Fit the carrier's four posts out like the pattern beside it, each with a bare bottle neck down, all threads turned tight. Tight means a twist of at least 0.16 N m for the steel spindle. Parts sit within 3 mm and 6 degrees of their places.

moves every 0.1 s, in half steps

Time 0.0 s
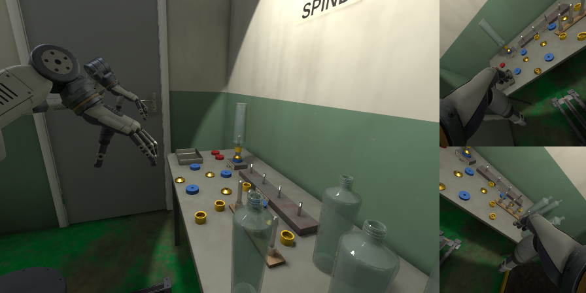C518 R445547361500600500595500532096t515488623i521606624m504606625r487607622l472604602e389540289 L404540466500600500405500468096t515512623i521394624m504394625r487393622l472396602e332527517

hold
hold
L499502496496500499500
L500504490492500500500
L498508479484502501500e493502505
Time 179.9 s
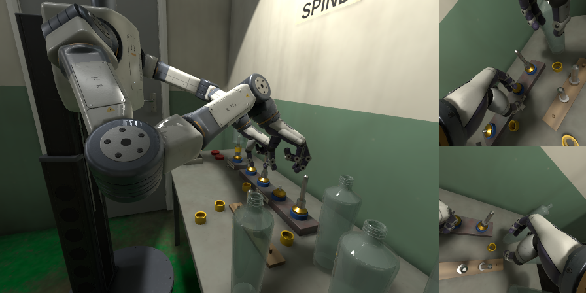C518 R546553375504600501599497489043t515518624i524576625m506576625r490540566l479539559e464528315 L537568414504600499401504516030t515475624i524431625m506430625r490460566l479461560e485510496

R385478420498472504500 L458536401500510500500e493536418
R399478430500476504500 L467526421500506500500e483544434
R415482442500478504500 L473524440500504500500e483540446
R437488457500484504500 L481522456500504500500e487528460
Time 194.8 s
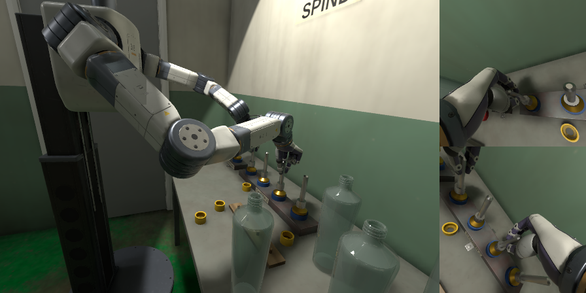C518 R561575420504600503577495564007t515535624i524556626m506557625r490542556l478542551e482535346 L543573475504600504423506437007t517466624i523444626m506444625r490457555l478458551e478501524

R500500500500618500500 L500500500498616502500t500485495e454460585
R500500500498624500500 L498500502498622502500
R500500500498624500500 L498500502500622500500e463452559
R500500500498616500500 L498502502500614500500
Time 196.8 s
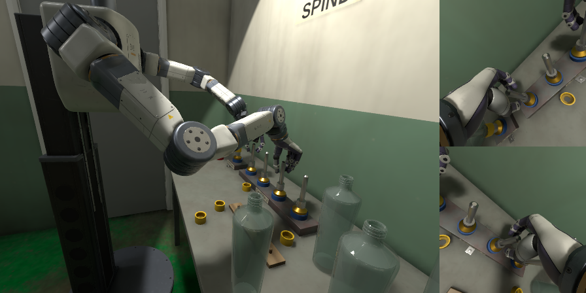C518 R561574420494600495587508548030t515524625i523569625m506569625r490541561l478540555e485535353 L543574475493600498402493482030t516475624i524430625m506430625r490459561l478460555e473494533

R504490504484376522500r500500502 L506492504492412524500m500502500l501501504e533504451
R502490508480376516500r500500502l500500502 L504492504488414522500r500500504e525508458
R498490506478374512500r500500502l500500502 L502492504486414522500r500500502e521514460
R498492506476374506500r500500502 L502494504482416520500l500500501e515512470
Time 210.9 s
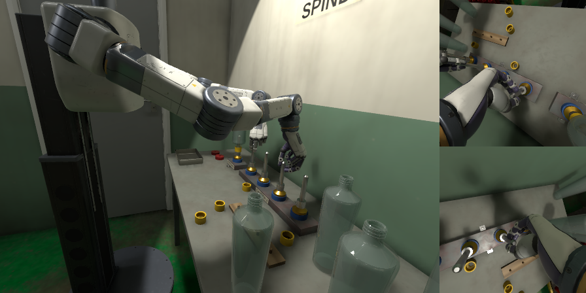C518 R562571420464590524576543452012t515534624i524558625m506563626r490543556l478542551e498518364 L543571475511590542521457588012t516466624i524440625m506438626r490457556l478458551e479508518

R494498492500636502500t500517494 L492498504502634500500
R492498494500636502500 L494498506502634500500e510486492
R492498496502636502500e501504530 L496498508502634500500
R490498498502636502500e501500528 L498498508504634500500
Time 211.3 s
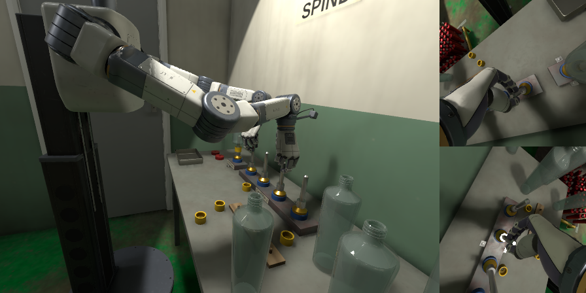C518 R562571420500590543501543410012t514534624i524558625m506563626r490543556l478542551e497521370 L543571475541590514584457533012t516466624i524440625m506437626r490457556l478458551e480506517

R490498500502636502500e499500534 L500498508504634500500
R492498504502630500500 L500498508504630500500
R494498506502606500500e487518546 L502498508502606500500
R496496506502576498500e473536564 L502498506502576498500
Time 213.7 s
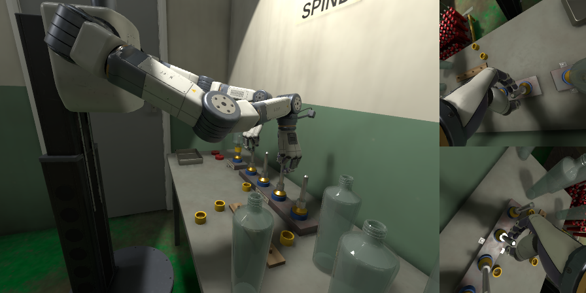C518 R562570420484590540534544416022t514529624i523563625m506568626r490543556l478542551e497521369 L543570474532590529567457560025t514473624i524433626m507433625r490459562l478460555e480506516

R506498506500368500500r500498506l501498505 L504500496500370500500m500501500r500501505
R506498506500368500500t501499500r500499505l501497505 L506500498500370500500r500500502l501501504
R506498506502368500500r500499503l501498505e508480480 L508500498500370500500r500500502l500500502e490506518
R504500506500368500500r500498504l500500503 L508500500500372498500e490504520
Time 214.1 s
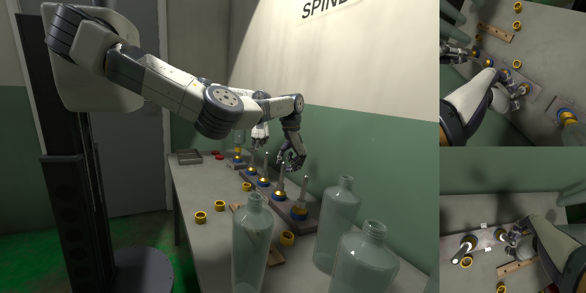C518 R562570420460590519581544461023t515528624i523565625m506567626r490541561l479539556e498517365 L543570475504590543509457590024t514473625i524434626m507434625r490460565l479461559e479508517

R502500506500370500500l500500503 L508500502500372498500l500500501e490502522
R498500508500370498500 L508500504500372500500
R496500508502370500500r500500502 L506500504500370500500
R496500508502368500500l501500501 L506500504500370500500
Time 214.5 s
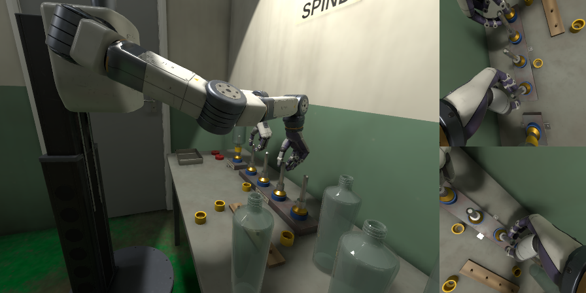C518 R562570420459590483583544535023t515528624i523565625m506567626r490539565l478539559e500514365 L543570475471590533441456568024t514473625i524434626m507434625r490460566l479461560e477509521

R496500508500368500500r500501501 L504500506500370500500
R494500506500368500500r500501501 L502500508500372500500e490506514
R492500504500368500500 L500500508500370500500e492504510
R492500502502368500500 L500500508500370500500
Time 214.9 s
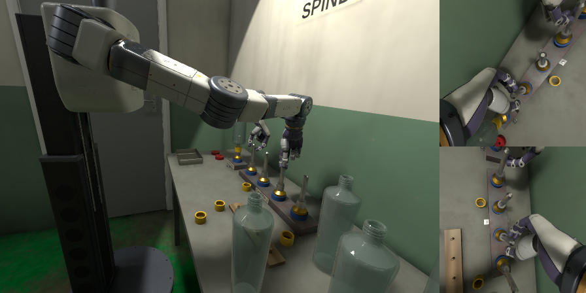C518 R562570420490590457519544588023t515528624i523565625m506567626r490540566l479539559e501512369 L543570475456590496410456492024t514473625i524434626m507434625r490460566l479461560e475510523

R492500500502368500500 L498500508500370500500
R492500496500368500500 L498500506500372500500
R492500496500368500500 L496500506500372500500e500516488
R494500494500370500500 L494500504500372500500
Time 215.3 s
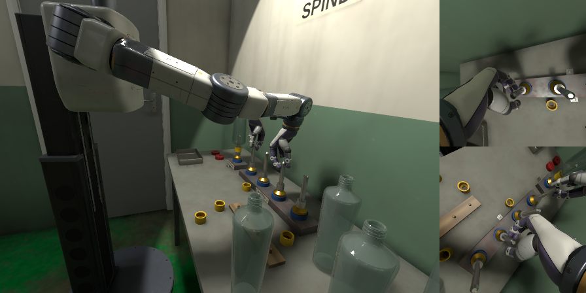C518 R562570420525590464447544573023t515528624i523565625m506567626r490540566l479539559e501510373 L543570475474590465445456429024t514473625i524434626m507434625r490460566l479461560e474514523

R494500494500368500500e506486506 L492500504502370500500
R496500492500368500500 L492500500500370500500
R498500492500370500500 L492500500500370500500
R500500492500370502500 L492500498500370500500e503524468
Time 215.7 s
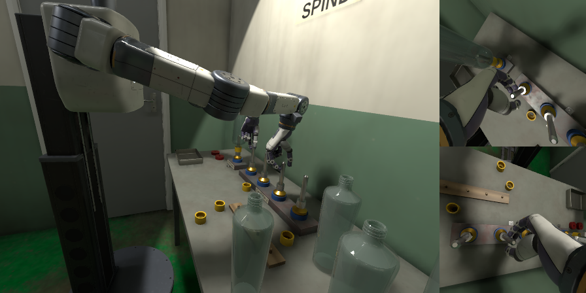C518 R562570420544590496411544509023t515528624i523565625m506567626r490540566l479539559e502508373 L543570475508590457516456412024t514473625i524434626m507434625r490460566l479461560e473518518

R500500492500372500500 L492502498500374502500e505522466
R502500492500392500500 L494502498500396502500
R502500494500420500500 L496502498500422502500
R500500498500456502500 L498500498500456500500
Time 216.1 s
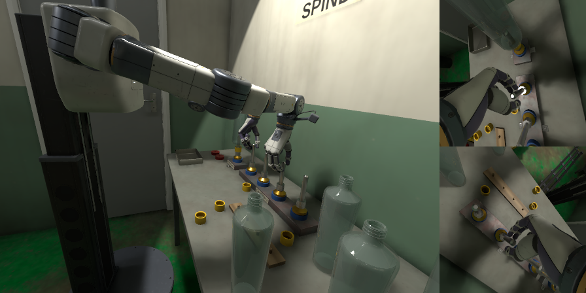C518 R562570420538590523423544453023t515528624i523565625m506567626r490540566l479539559e503507371 L543570475531590470566457438024t514473625i524434626m507434625r490460566l479461560e474522513

R500500500 L500500500
hold
hold
hold
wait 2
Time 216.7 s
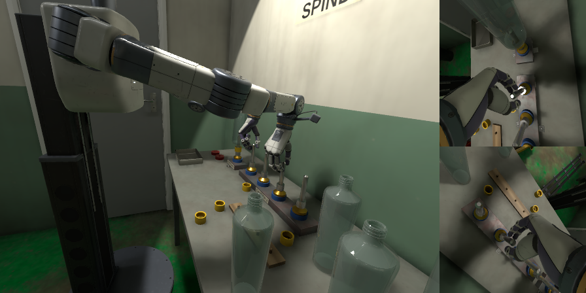C518 R562570420536590524425543450023t515528624i523565625m506567626r490540566l479539559e503507370 L543570475533590471568456441024t514473625i524434626m507434625r490460566l479461560e474523512

hold
R500502500
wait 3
Rt500505500i501495500m501494499 Lt501494500i500506500m500505500
hold
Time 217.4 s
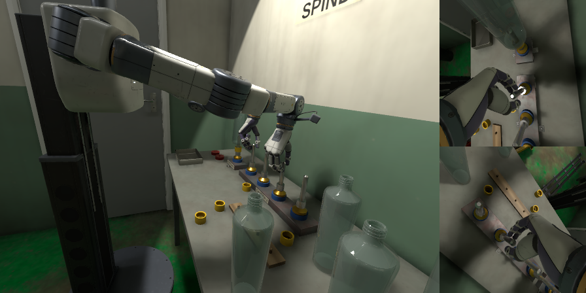C518 R562571420536590524425543450022t515528624i523565625m506566626r490540566l479539559e503507371 L543570475533590471568456441022t515472625i524435626m507435625r490460566l479461560e474523512

Rt500505500i500495500m500494500 Li500506500m500505500
Rt500505500i500495500m499500500 Lt500495500i500506500m500501500
Rt500499500i500494500 L502502498t500497499i500503499m500502499
R502500500t500505498i499498499m500497498 Lt501490497i499505498m499505498r500500499l500500498
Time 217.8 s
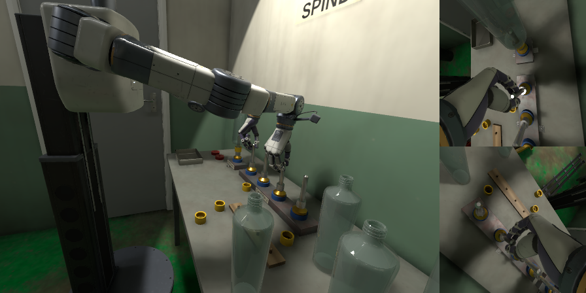C518 R561571420536590524425543451014t515532625i524559626m506563626r490540566l479539559e503507371 L543570475533590471568457441014t515468625i524440626m507437626r490460566l479461560e474523512

Rt501510497i499496498m500494498r500500497l500500498 Lt501487495i498505497m499507497r500500497l501500497
Rt501509497i499498498m500495498 Lt501486496i498506498m499508497
R500500500500504500500t501509497i499496498m500494498r500500497l501500497 L500500500500506500500t501489496r500500497l501499497
R500500502500532498500t501511497m500493498r500500497 L502500500500534500500t501490497r500500497
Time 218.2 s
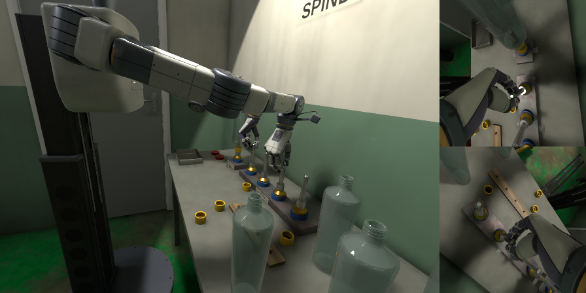C518 R562571420536590524424543451013t515533624i524559625m506563625r490540563l479539557e503507371 L543570475532590471568457440012t515466624i524440625m506437625r490460563l479461557e474523512

R500500504500564498500t501512496i499495498m500492497r500500497l501500498 L504500502500566500500l500500498
R500500506500596498500t502514496m500491497r500500497l500500498e500502514 L506500502500598498500r500500497l500500498
R500500508500612500500t502515495i499494498m500490496r500500497l500500498 L508500502498616498500
R502500508500620500500t502516495l500500498 L510500502498626500500t499489497r500499497l500499498
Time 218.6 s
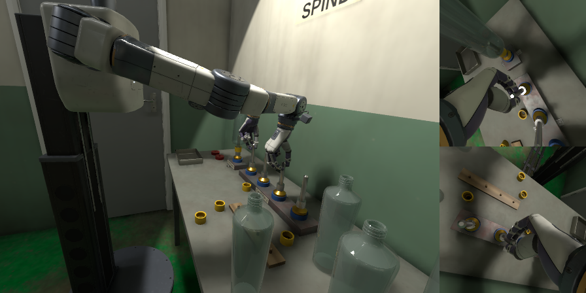C518 R561571420543590502410543495012t515534624i524558625m506563626r490540560l479540555e502507373 L543570475513590459527457414012t516466624i524440626m505438625r490460560l479460554e474520516

R504500508500620498500m500489496r500501497l500501498 L510500500500626500500l500499498
R506500506500622498500l500501498 L510500498500626500500t499490497m501506498r500499498l500499498e499472528
R506500506500624498500 L508500496500626498500r500499498e499472528
R508500504500622498500 L508500494498626500500t498490497l500499499
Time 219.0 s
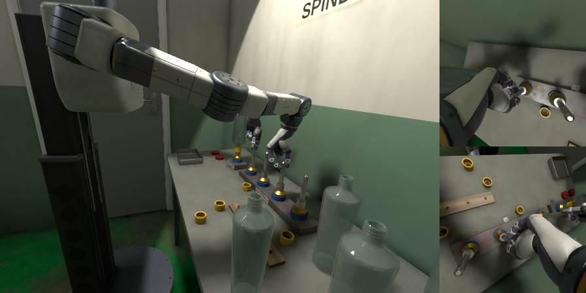C518 R561571420531590471433543561012t515534624i524558625m506563626r491541557l479541552e502509374 L543570475478590463456457421012t516466624i524440625m506439626r490459557l478459552e474515521

R508500504498620498500m499489495r499501499l500501499 L506500492498626500500
R510500502498622498500e498506478 L506500492498628500500r499499499
R510500500498622498500 L504500490500626500500
R510500498498622498500r500502499 L502500490500626500500
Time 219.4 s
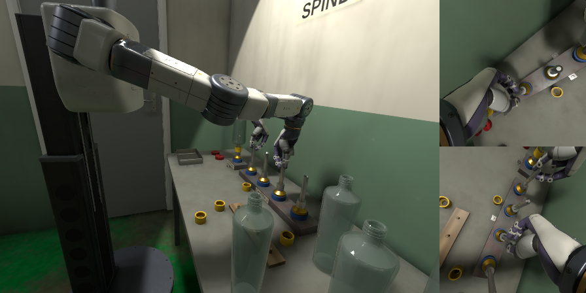C518 R562571420501590457496543590011t516534624i524559625m506563625r490542556l478542551e501511371 L543571475458590490413456479012t516467624i524441625m506439626r490458556l478458551e474512523

R510500496500620500500 L500498490498626500500t498488496m500506497r500499500e506484498
R508500494500620500500 L498498492498626500500e508486496
R508500494498622500500 L496498492498626500500e510488492
R506500492498622500500 L494498494500626500500e512492486
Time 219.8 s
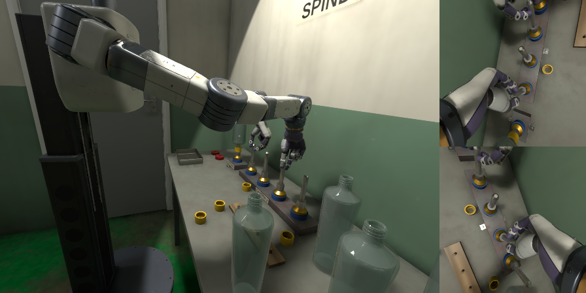C518 R562571420471590468560543568011t516534624i524558625m506562625r490543556l478542551e500513366 L543571475464590524424457549012t516466624i524440625m506438625r490457556l478458551e476510522

R506500492498624500500 L494498494500628500500t498490496
R504498490498622500500 L494498496500626500500
R502498490498622502500 L492498498500626502500
R500498490498622502500 L492498500500628502500t498488496
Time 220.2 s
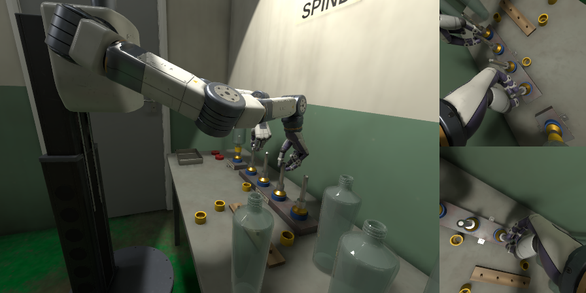C518 R562571420457590498590543505011t516534624i524558625m506562625r490543556l478542551e499516364 L543571474493590543484457589012t515467624i524440625m506438625r490457556l478458551e478509519

R500498490500622502500e496510506 L492498502502626502500t498486496i499507498m500507497
R498498492500622502500e498506510 L494498504502626500500t498485495i499508497m500508496
R496498492500622502500 L494498504502628500500
R494498492500622502500 L494498506500628500500i498509497e508482496
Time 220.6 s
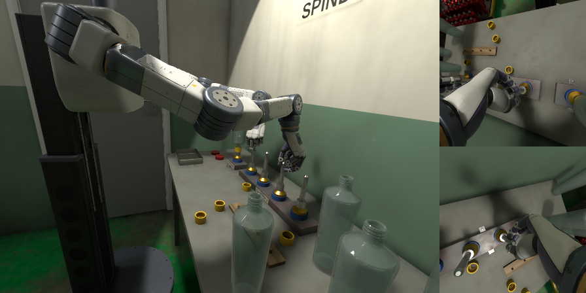C518 R562571420469590530567543440011t513534624i524557624m506562625r490543556l478542551e498518365 L543571475526590535553456573011t517465624i524440625m505439625r490457556l478458551e479508517

R492498494500618502500 L496498506500624500500t496486495
R492498496500600504500t506516495i499497499 L496498506502604500500
R494498498500576504500 L498498506502578500500t495486495i498511496m501504498
R498500500500544504500t510516495 L500500506502544500500
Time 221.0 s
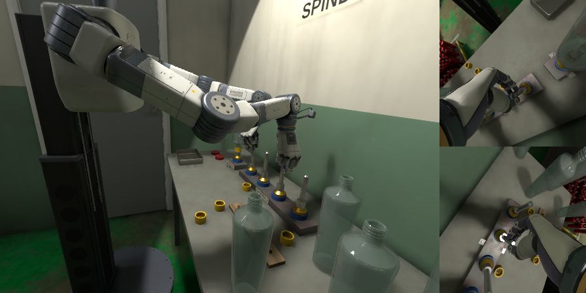C518 R562571420493590543517543411010t510534624i524557624m506562625r490543556l478542551e496521369 L543570474542590510587456523009t516465624i524439626m505443623r490457556l478458551e480505516

R498500500500520502500 L500500504i498512496m501501500
L500500504502504500500
Rt511516495
Lt500487496i498513496
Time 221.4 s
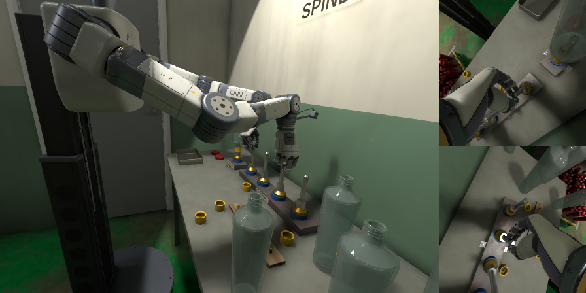C518 R562571420497590543509543410010t510534624i524557624m506561625r490543556l478542551e496521370 L543570474543590506589457515009t512465623i524438626m506443624r490457556l478458551e480505516

Rt512517495i498496499
R502500500502496502500t506508498i499498499m500495498 L500500504502486500500t502494498i499507498
R502500500502490502500t499500500i500499500m500501500 L500500502502464500500t502501500i499500500
R502500500502484502500t499498500i501502500m500502500 L502500500500434500500t502503500i499497500m500498500
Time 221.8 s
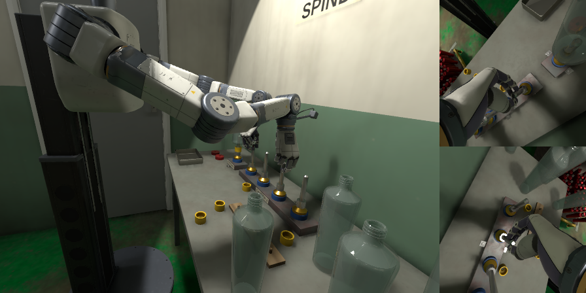C518 R562571420496590543511543410012t510533624i524558624m506561625r490543556l478542551e496521370 L543570474542590510588457521009t510465623i525438626m506443624r490457556l478458551e481505516

R502500500500478502500t500496500i500504500m500505500 L504502500500408498500t502504500i499495500m500495500e496506504
R500500502500472502500t502490499i501512500m500511500r500499502l500499501 L504502498500390498500t502511500i500490499m500488500r500501502l500501501
R500500502500470502500t505486500i500515501m500511501r500497503l500499504 L504502498500384500500t503516500i500488499m500483501r500502504l501502505
R500500502500470500500t505489500r500499505l500499503 L506502496500382500500t503512501i500492500m500485502r500501503l500501503
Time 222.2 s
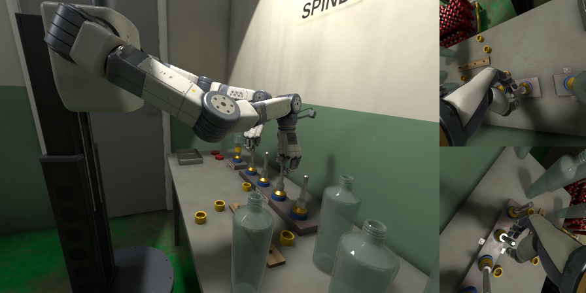C518 R562571420488590542525543413031t511524624i525568625m506571625r490542557l478541552e497521369 L543570475528590533558456569030t513475623i524429625m506432624r490458558l478459553e480507516

R502500500500472500500t504495501r500499503l501499505 L506500496500382500500t502506501m500493501r500501506l501502504
R502500500500472500500r500501505l501499504 L506500496500384500500m500499501l501502503e492504514
R502500500500472500500t501501500r500499505l501499504 L506500498500386500500r500501505
R500500502500472500500r500499505 L508500500500386498500m500501500r500500502l500500502
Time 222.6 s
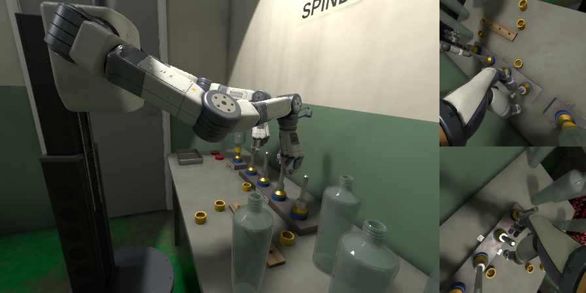C518 R562571420482590539538543418041t515518625i524574625m506574626r490541562l479540557e497520368 L543570475501590544503456590041t514481624i524425626m506425625r490459563l479461557e478508518

R500500502500472500500 L508500502500386498500r500500502
R502500502500472500500l500500501 L506500504500384500500l500500501
R502500502500472500500 L506500504500384500500l501500501e490502518
R502502502496472498500 L504502506498384496500
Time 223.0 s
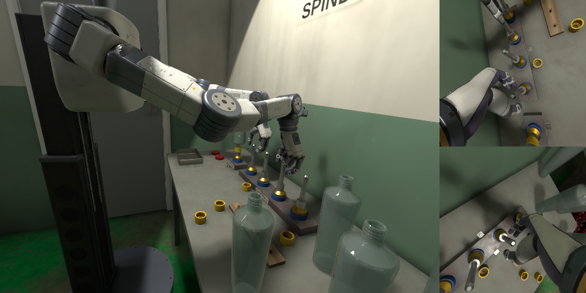C518 R562571420474590535554543428040t515519624i524574625m506574626r490540566l479539559e497519367 L543570475468590530436456563041t514481624i524425626m506425625r490460566l478462559e476510521

R500504502492472492500e504494490 L502504506494384488500
R498508502488474482500 L498510508488384480500
R496516502489476470500 L496516510483380472500
R494526502495478462500 L492524510479380466500
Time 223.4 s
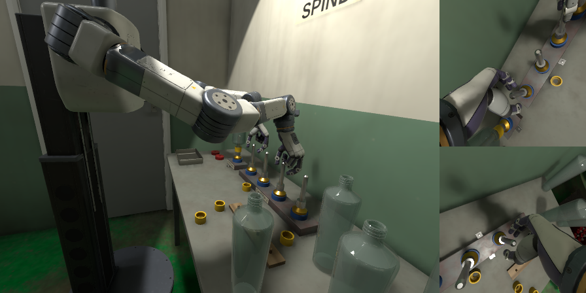C518 R562572420478595525570532436040t515519624i524574625m506574626r490540566l479539560e497520363 L543572475468595499405468502041t514481624i524425626m506425625r490459566l479461559e470513528

R492532500501480456500 L490532506477380460500
R492538496509480452500 L488538504479382456500
R492542496515480450500 L488544500485382450500e460574481
R494546494521478452500 L488546498491382448500e473580450
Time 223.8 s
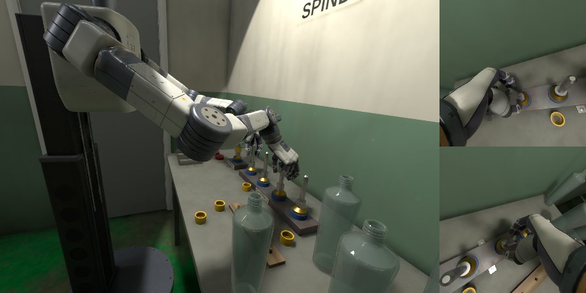C518 R562579419504596527584511447040t515519624i524574625m506574626r490540566l479539560e490528352 L543579475506597475424489437041t514481624i524425626m506425625r490459566l479461559e461526530

R494548496527476456500 L490548494495382448500e487582418
R496546492531474467500 L492546492495388452500e496578398
R498544492532476477500 L492542492495400458500e500564394
R500536492528480487500 L494538492497420468500e504546404
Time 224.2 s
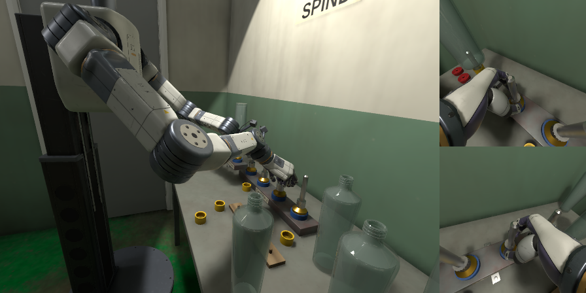C518 R561587419519587546593499462040t515519624i524574625m506574626r490540566l479539560e480534340 L542587475549587492483501401041t514481624i524425626m506425625r490459566l479461559e459540514

R500532496518488494500 L496534496498444482500
R500522498508492500500 L500526498498466494500
R502514500 L500512500498484500500
L500504500500494500500
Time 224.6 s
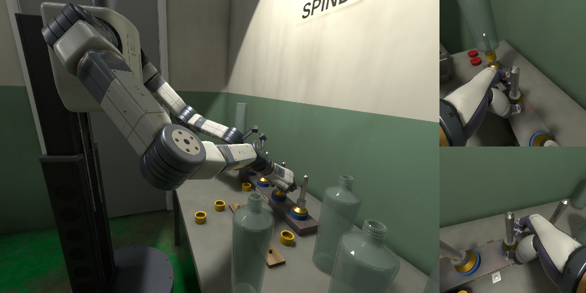C518 R561592419518583554595500469040t515519624i524574625m506574626r490540566l479539560e478535338 L542591475556583505510500401041t514481624i524425626m506425625r490459566l479461559e460543503

hold
hold
R500498500t500504500i499495500m501495500 Lt501495500i500506500m500505500
hold
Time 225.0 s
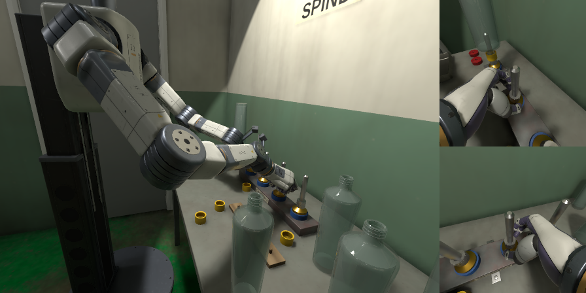C518 R562592419518583554595500469039t515520624i524573625m506573626r490540566l479539560e478535338 L542592475556582506511500401039t515480624i524426626m506426625r490459566l479461559e460544503

Rt500504500i500495500m500494500 Lt500495500i500507500m500505500
Rt500504500i500495500m500494500 Lt500495500i500507500m500505500
Ri500495500m500494500 Lt500496500i500507500m500505500
Rt500503500i500495500m500494500 Lt500496500i500507500m500505500
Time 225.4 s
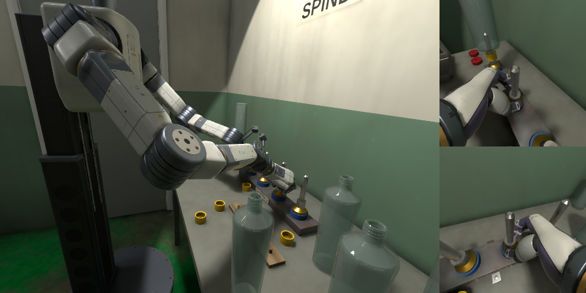C518 R562592419518583554595500469026t515525624i524566626m506566626r490540566l479539560e478535338 L542592475556582506511500401025t515474625i524435626m506433625r490459566l479461559e460544503

Rt500504500i500494500m500494500 Lt500495500i500502499m500505500
Ri500494500m500500499 Lt500500499m500505500
Ri500498499m500497498 Lt500494498i499506498m500502499
Rt501513496i499493497m499492496r500500498l500500498 Lt501484495i498512497m500506497r500500498l500499499
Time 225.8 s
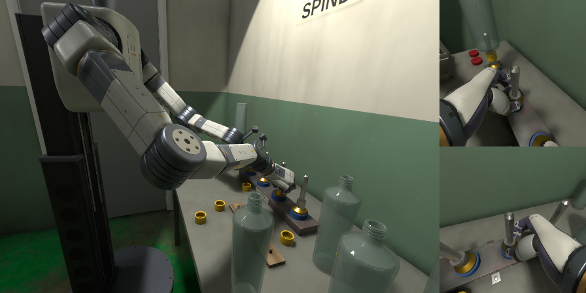C518 R562592419518583553595500469023t515526625i524563626m507564625r490540566l479539560e478535338 L542592475556582506511500401023t515474624i524436626m506436626r490459566l479461559e460544503

Rt502520494i498490496m499488496r500500497l501500497 Lt502478494i498514497m500508496r500500497l501500497
Rm499490496 Li498513496
R498500500500502500500i498489497m500490497r500500497l501501497 L498500498500502500500r500500497l501500497
R496500504500522500500r500500497 L500500500500522500500m500508496r500500497
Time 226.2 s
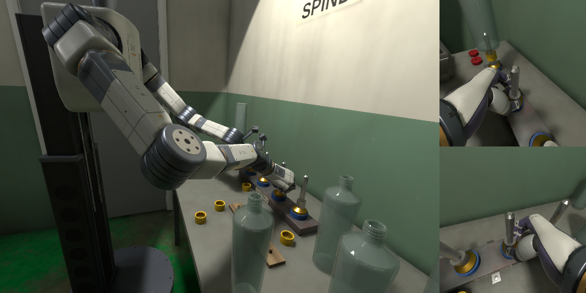C518 R562592419518583553595500468020t515528624i524563625m506562625r490540563l479539556e478535338 L542592475556582506511500401020t515472624i524437626m506436625r490460563l479461556e460544503

R492500506500546500500l500500498e487534540 L500500502500546500500t502481494l500500498
R490500510500564500500t502520494m499489496r500500497l500500498e487544562 L500498504500564500500t502480493i498514495m500510496r500500497l500500498
R492502510500568500500t504522493i498487495m499487494l500500498e491540574 L500498502498568500500t501477492i497515495m500510496l500500498
R494502512500570500500t506524492i497485495m499484493r500501497l500501498e494536586 L500498502500570500500t501474490i497517494m500511496r500499497l500499498
